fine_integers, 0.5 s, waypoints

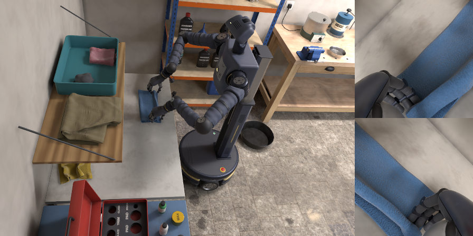R 509 -119 824, 0 0 -100, 98 19 0, 32, tips 15 23 124, 21 71 125, 4 70 125, -12 71 121, -28 73 109. L 505 143 823, 0 0 -100, -99 16 0, 32, tips 15 -23 124, 21 -71 125, 4 -70 125, -12 -71 122, -28 -73 109. Base. Camera 673 1385 2204, -16 -66 -73, -99 9 13
50864,-11856,82397,-20000,-24223,55,3242,1499,2315,12412,2082,7078,12540,374,7037,12482,-1235,7060,12145,-2776,7270,10932,50543,14258,82267,20335,-23913,44,3230,1515,-2315,12417,2085,-7060,12515,400,-7030,12510,-1245,-7077,12185,-2794,-7280,10945,0,0,0

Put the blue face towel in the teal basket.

51062,-11585,87881,-19998,-24220,60,3210,1495,2359,12386,2088,7001,12496,372,7025,12485,-1235,7045,12131,-2702,7338,10962,50731,14496,87759,20330,-23914,38,3191,1511,-2370,12413,2087,-7006,12510,404,-7028,12514,-1212,-7031,12142,-2834,-7221,10956,6,0,-2
